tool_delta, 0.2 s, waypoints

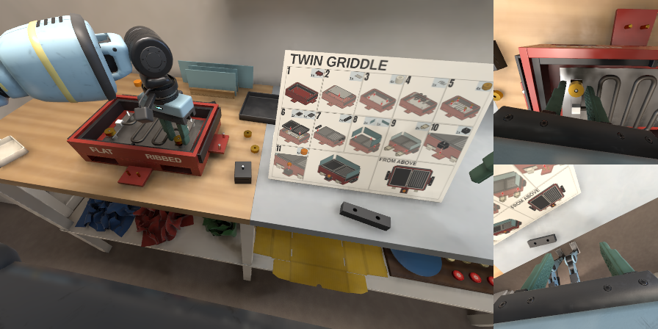R 393 238 162, 0 100 0, 91 0 -41, 80. L -179 356 390, 0 100 1, -93 -1 36, 33. Base. Head 10 50. Camera 433, 0 77 64, 100 0 0

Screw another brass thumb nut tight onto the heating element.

R500500500501499500500 L500499500500500582467 B500500500
